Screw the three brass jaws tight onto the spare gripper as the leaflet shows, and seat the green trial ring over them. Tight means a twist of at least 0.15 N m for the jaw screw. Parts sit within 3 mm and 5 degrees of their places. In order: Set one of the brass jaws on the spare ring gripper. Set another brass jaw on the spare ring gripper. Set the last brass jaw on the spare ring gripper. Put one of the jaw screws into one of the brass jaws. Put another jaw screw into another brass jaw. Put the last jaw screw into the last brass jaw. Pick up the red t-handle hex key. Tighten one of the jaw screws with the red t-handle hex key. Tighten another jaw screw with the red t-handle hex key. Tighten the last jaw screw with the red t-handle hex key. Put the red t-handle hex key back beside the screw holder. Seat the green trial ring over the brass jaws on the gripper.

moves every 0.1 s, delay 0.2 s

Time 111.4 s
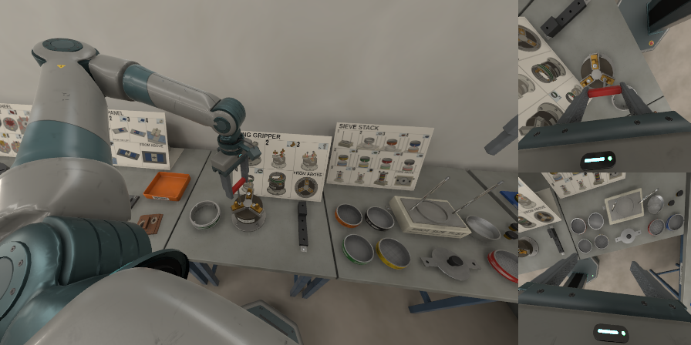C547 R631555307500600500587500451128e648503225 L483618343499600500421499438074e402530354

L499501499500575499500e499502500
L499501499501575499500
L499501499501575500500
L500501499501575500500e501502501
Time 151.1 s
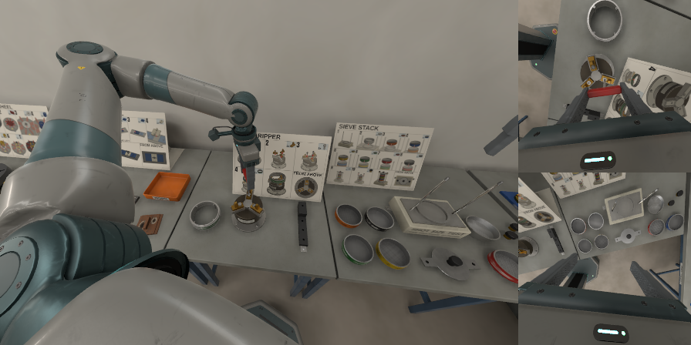C547 R631555307500600500587500451128e648503225 L491619354500600500468500595074e408531358

L500492499500467499500
L500494499500449500500e503495500
L500497499500436500500e504494500
L500498499500430500500
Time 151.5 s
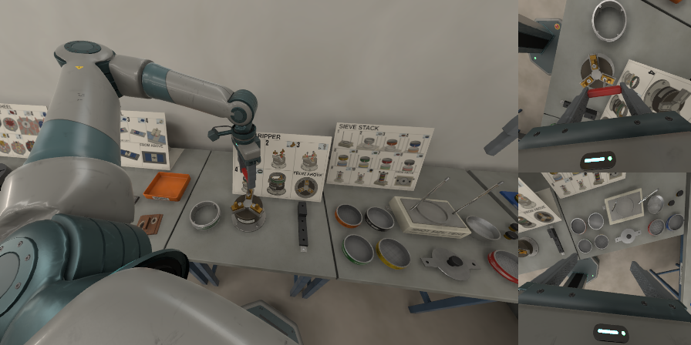C547 R631555307500600500587500451128e648503224 L491618354500600500449500586074e408531357

L500499499500428500500
L500499499500428500500e504496501
L500499499500428500500
L500499499500428500500e503493500
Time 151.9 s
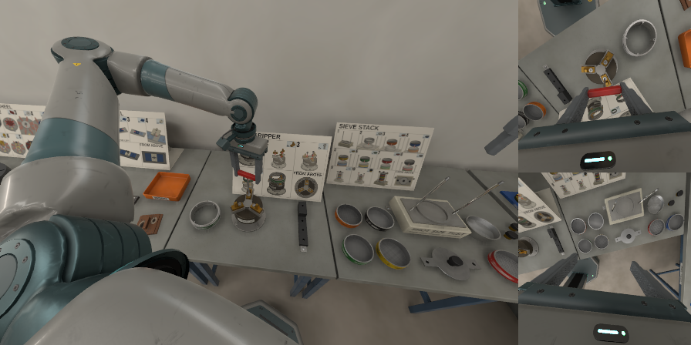C547 R631555307500600500587500451128e648503224 L491617354500600500401500516074e408529357

L500499499500427500500
L500499499500427500500
L500499499500427500500e503497501
L499499500500427500500
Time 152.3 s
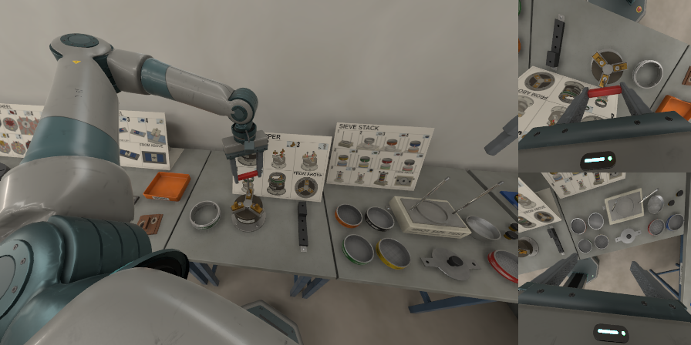C547 R631555307500600500587500451128e648503224 L491617354500600500421500439074e409527357

L499499500500428500500e503494500
L499499500500428500500
L500499499500428500500e504494500
L500499499500427500500
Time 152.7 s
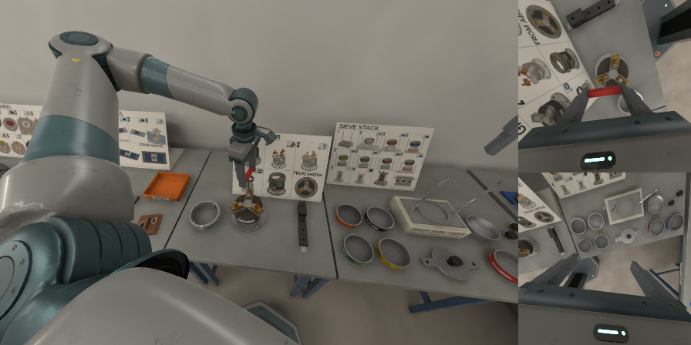C547 R631555307500600500587500451128e648503224 L491617354500600500481500402074e409526357

L500499499500427500500e503495500
L499499499500427500500
L499499499500427500500e502495500
L499499499500427499500
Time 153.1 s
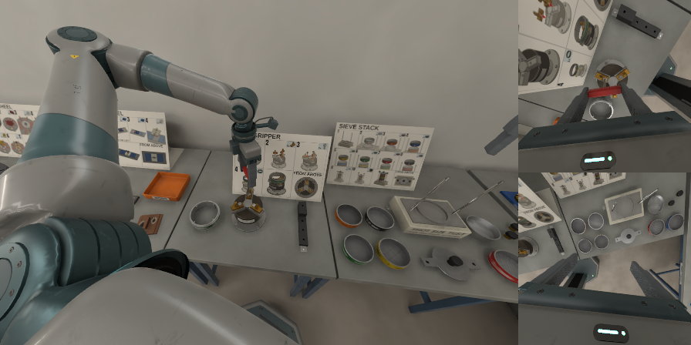C547 R631555307500600500587500451128e648503224 L491617354500600500558500419074e410525357

L499499499500428499500e502494499
L499499498500428500500
L499499498500428500500
L499499498500427500500e504495500
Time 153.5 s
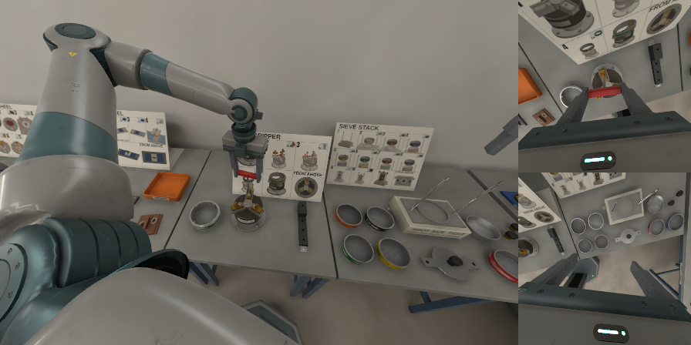C547 R631555307500600500587500451128e648503224 L491617354500600500599500487074e410523356

L499499499500427500500
L499499499500431500500
L500503499500450499500
L500507499501476499500e501510503
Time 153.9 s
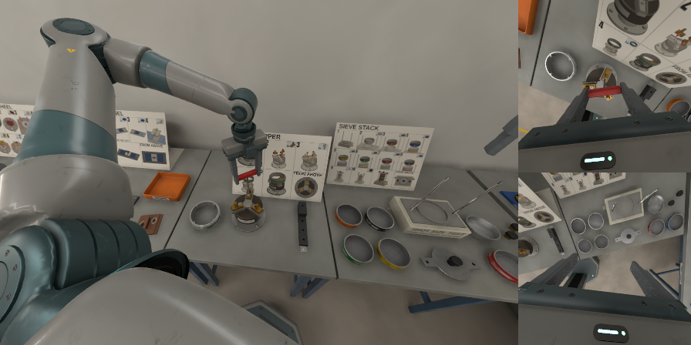C547 R631555307500600500587500451128e648503224 L491617354500600500577500564074e410522356

L500507499501512500500e500514504
L500504499501542500500e499514504
L500502500500562500500e499511503
L500501500500571500500
